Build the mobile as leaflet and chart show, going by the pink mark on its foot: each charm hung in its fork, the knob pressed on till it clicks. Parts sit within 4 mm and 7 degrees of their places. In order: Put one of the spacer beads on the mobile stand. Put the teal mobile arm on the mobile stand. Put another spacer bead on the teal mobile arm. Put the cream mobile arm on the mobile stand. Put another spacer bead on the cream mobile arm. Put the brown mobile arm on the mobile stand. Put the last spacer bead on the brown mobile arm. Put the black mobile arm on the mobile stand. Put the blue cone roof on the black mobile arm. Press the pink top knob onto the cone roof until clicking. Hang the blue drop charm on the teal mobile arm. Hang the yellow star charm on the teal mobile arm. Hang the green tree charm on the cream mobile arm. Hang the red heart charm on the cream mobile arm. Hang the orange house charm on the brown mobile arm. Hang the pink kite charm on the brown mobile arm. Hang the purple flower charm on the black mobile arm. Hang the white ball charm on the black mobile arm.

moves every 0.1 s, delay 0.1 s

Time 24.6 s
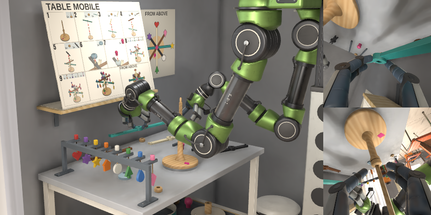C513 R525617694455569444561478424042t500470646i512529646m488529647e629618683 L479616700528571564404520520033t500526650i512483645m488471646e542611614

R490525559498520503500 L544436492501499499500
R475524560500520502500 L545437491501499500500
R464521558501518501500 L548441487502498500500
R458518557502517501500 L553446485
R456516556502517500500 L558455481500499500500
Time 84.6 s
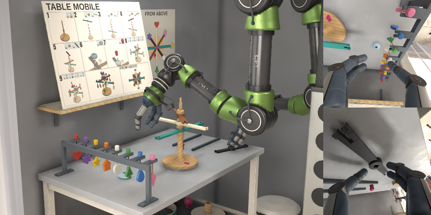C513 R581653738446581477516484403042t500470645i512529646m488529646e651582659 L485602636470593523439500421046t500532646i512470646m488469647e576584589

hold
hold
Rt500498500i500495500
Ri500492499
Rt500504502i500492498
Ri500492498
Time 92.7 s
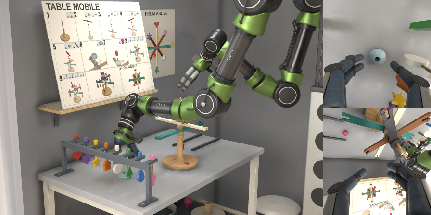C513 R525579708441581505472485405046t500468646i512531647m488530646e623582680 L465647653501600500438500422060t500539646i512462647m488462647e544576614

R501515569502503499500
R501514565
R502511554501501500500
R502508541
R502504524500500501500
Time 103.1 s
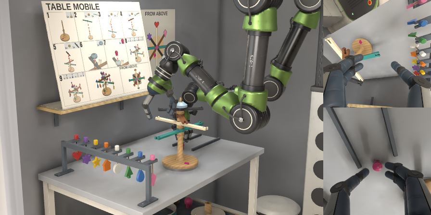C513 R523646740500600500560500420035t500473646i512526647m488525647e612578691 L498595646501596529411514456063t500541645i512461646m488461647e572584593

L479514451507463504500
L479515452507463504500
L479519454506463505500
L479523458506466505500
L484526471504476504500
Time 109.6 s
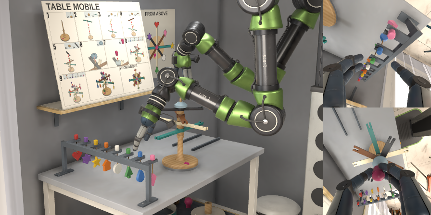C513 R520579689500600501560501420012t500484645i512512646m488515647e601575677 L482612617466589531468520407063t500541645i512461646m488461647e584583587

hold
hold
hold
hold
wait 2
R503503501499500500500t500515494i500491496m500485494
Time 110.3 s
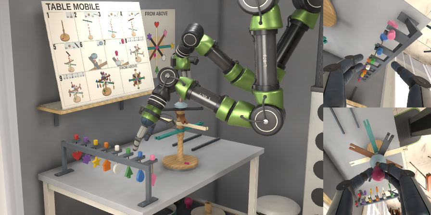C513 R519581688500600500560500420012t500484645i512512646m488515647e601574677 L482612617466589531468520407063t500541645i512461646m488461647e584583587

R503507501497500501500t500523489i500484493m500478490
R503511501t500525487i500483492m500476489
R502512501i500485493m500475488
R502512501t500521490i500489495m500477489
R502511500t500516493i500493497m500480491
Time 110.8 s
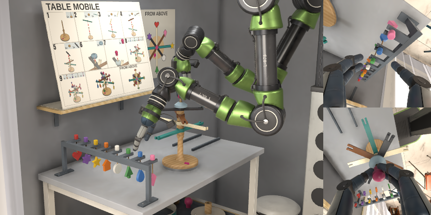C513 R520584688499600497560498420008t500486644i512508645m488515647e603576677 L482612617466589531468520407063t500541645i512461646m488461647e584583587

R502511500
R501510500
R501511500t500517493i500492497m500479491
R501513500t500519491i500490496m500477490
Rt500521489i500489495m500475488
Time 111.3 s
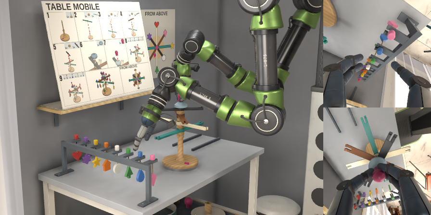C513 R520588688499600497560498420008t500486644i512508644m488515647e605576677 L482611617466589531468520407063t500541645i512461646m488461647e584583587

Rt500522488i500491496m500473487
Rt500523488i500488494m500476490
hold
hold
R501503499
R501498499
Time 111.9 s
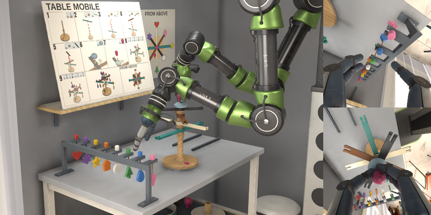C513 R520589688499600496559498420006t500487643i512505643m488516646e605577678 L482611617466589531468520407063t500541645i512461646m488461647e584583587

R501497499
R500496499
R501496498
hold
hold
hold
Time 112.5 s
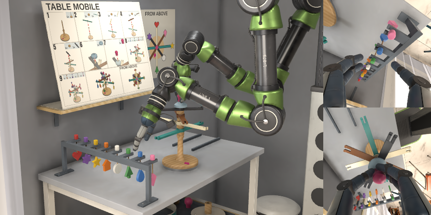C513 R520588689499600497559498420006t500488643i512505643m488516647e605577677 L482612617466589531468520407063t500541645i512461646m488461647e584583587

L501509500500499500500t500492500i500508500m500508500
L500519501500497500500t500488500i500512500m500512500
L499524502t500488500i500512500m500512500
L499522502t500488500i500512500m500512500
L499514501t500499500i500501500m500501500
Lt500495499i500504499m500505499
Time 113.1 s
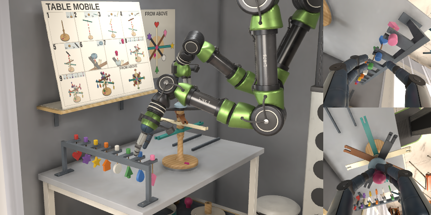C513 R520588688499600497559498420006t500488643i512505643m488516647e605577677 L481620618466589530471520407035t500526645i512475647m488475647e585583587

Lt500495500i500505500m500506500
Lt500495500i500505500m500505500
Lt500496500m500504500
Lt500497499i500502499m500503499
Lt500494501i500504501m500504499
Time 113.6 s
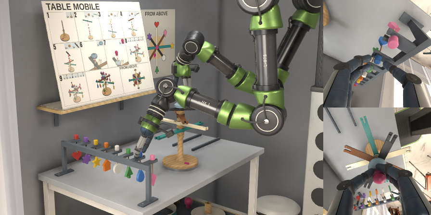C513 R520588688499600497559498420006t500488643i512505643m488516647e605577677 L481621618466589530470520407024t500521645i512479646m488480646e585583587

Lt500493500i500508498
Lt500493500i500508498
Lt500491498i500509497
Lt500491498i500508498
Lt500490498i500509497
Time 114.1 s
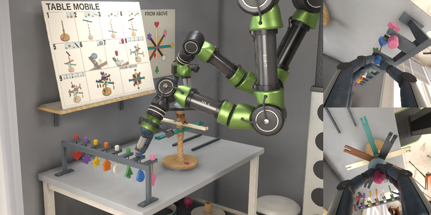C513 R520588688499600497559498420006t500488643i512505643m488516647e605577677 L481621618466589530470520407011t500513645i512486645m488483646e585583587

Lt500490496i500509496
Lt500490496
Rt500522489i500489495m500474489 Li500510496
Lt500492497
hold
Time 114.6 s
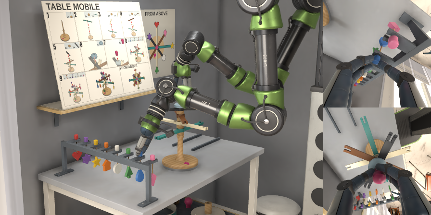C513 R520588688499600497559498420006t500487644i512505643m488516647e605577677 L481621618466589530470520407009t500510645i512485645m488483646e585583587

hold
R500498499t500517492i500492496m500481492 L504496503
R500499499t500506498i500497499m500493498 L508494508
Rt500499500i500501500m500501500 L512494513
Rt500498500i500502500m500502500 L514494518500502500500
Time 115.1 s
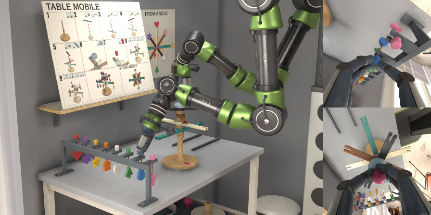C513 R520588688499600497559498420007t500486644i512505644m488516647e605576677 L483619620465589530470520407009t500510645i512485645m488483646e585583587

R500500499t500497500i500503500m500503500 L513488523500510501500
R500498499t500497500i500504500m500504500 L512480527500520502500
R500489499t500487500i500519501m500511499 L509476529501530502500
R502477499t500489501i500524502m500508499 L507478529501536501500
R507468503501500502500t500492501i500524502 L505484528502540501500
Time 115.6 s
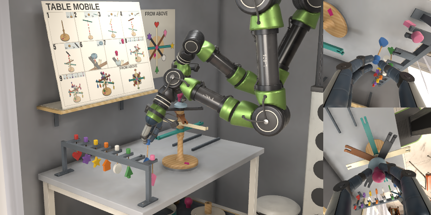C513 R520587688499600497560498420025t500477645i512516645m488524647e605576677 L488613631473588538447519417009t500510645i512485645m488483646e586583585

R517468507502500505500i500509502 L504489526502541500500
R535485513505500511500i500500501 L503494524502541500500
R552507517508500516500i500496500 L503496524501541499500
R562526518510500518500 L504497524500541499500
R563536515511500517500i500498500 L504496524500541500500
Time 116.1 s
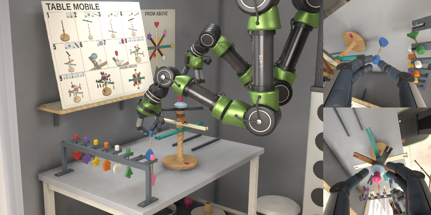C513 R532581693485599504559512420038t500472645i512528647m488527647e614580678 L489609643502588548409521465009t500510645i512485645m488483646e581584588

R560543511511500516500 L504494525499540500500
R556547508511500515500 L505492526499538501500
R553551507511501514500 L507495526499530501500
R551553506512501513500m500499500 L509500522500520501500
R548556506512501512500 L508502514500510501500
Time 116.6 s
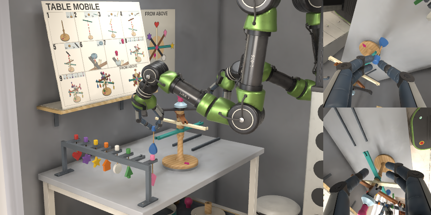C513 R557600698462590520552539424037t500472645i512527647m488527647e666581680 L492607654526589538404521518009t500510645i512484645m488483646e568584594

R546558505512500512500
R543558504511500511500 L502500501500501500500
R540556503511500511500
R533545501510501510500
R524533499508500509500
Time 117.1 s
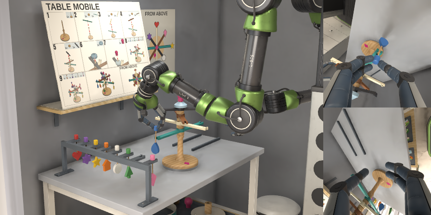C513 R576626701448578536543560433037t500472645i512527647m488526647e691569693 L494608657528589536405520524009t500510645i512484645m488483646e567584595

R514518499505500506500
hold
hold
hold
hold
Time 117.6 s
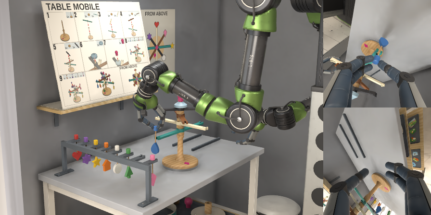C513 R581632701443572541539567436037t500472645i512527647m488526647e689567703 L494608657528589536405520524009t500510645i512484645m488483646e567584595

hold
R500499499
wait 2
L500510502499502499500
R500500499 L499519505497504497500
L502520508497504497500
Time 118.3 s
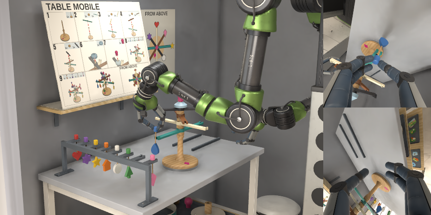C513 R581632701443572541539567436037t500472645i512527647m488526647e689568703 L494611657530589535406522525009t500510645i512484645m488483646e566584595

R500500499 L504513510498503498500
L508506510
L509502509
L508502506
L506503504
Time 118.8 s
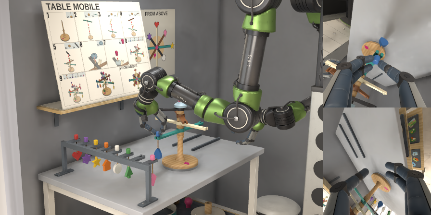C513 R581632700443572541539567436037t500472645i512527647m488526647e688568703 L496615661533589532407525527009t500510645i512484645m488483646e566583596

L504503502
L502502500
hold
hold
hold
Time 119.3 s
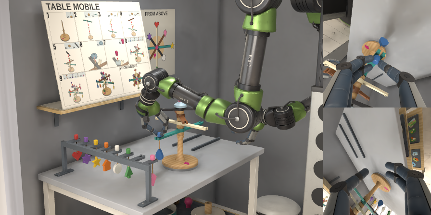C513 R581632700443572541539567436037t500472645i512527647m488526647e688568703 L497616662533589532407525527009t500510645i512484645m488483646e567584596

hold
Lt500494498i500508497
Lt500498499i500503499
Lt500501500i500499500m500499500
Lt500502500i500498500m500497500
Lt500503500i500497500m500496500
Lt500504500i500496500m500495500
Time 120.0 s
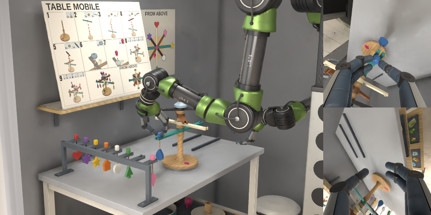C513 R581632700443572541539567436037t500472645i512527647m488526647e688568703 L497616662533589532407525527012t500511645i512483646m488482646e567584596

Lt500510500i500494500
Li500497501m500499501
Li500500501m500501501
hold
L500498499
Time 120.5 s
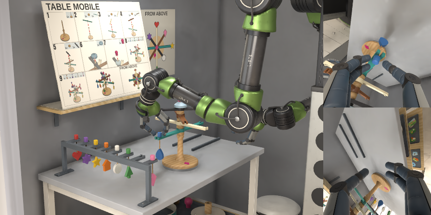C513 R581632700443572541539567436037t500472645i512527647m488526647e688568703 L497616662533589532407525527026t500521645i512478646m488478647e567584596

L500489498
L497480497499499500500
L487476495498495502500
L474480493496490503500
L457488491493482505500
